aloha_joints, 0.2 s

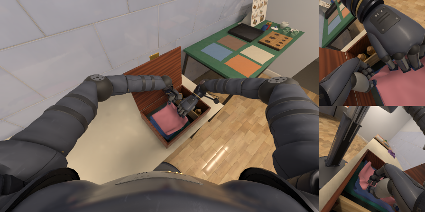R joints 76 31 -122 63 -27 71 55, 456 -156 73, -16 19 -97, -61 75 25, 4, tips 15 37 125, 21 56 125, 4 56 125, -13 57 122, -28 58 110. L joints 73 1 -107 60 78 -46 15, 553 -78 73, -17 20 -96, -61 75 26, 4, tips 15 -38 124, 21 -58 125, 4 -56 126, -12 -56 121, -28 -57 109. Torso joints 812. Base. Head 0 57. Camera 120 0 709, 54 0 -84, 0 -100 0
[1.280, 0.023, -1.866, 1.049, 1.354, -0.801, 0.258, 0.04, 0.015, -0.038, 0.124, 0.021, -0.058, 0.125, 0.004, -0.056, 0.126, -0.012, -0.056, 0.121, -0.028, -0.057, 0.109, 1.329, 0.533, -2.121, 1.099, -0.476, 1.232, 0.953, 0.04, 0.015, 0.037, 0.125, 0.021, 0.056, 0.125, 0.004, 0.056, 0.125, -0.013, 0.057, 0.122, -0.028, 0.058, 0.110, 0.812, 0.000, 0.000, 0.000, -0.001, 0.999]

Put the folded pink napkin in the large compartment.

[1.280, 0.023, -1.865, 1.049, 1.354, -0.801, 0.258, 0.07, 0.015, -0.036, 0.124, 0.021, -0.059, 0.125, 0.004, -0.058, 0.126, -0.012, -0.057, 0.121, -0.027, -0.060, 0.109, 1.329, 0.533, -2.120, 1.099, -0.476, 1.232, 0.953, 0.07, 0.016, 0.036, 0.124, 0.021, 0.058, 0.125, 0.004, 0.058, 0.125, -0.013, 0.059, 0.121, -0.028, 0.061, 0.110, 0.812, 0.000, 0.000, 0.000, 0.000, 0.999]
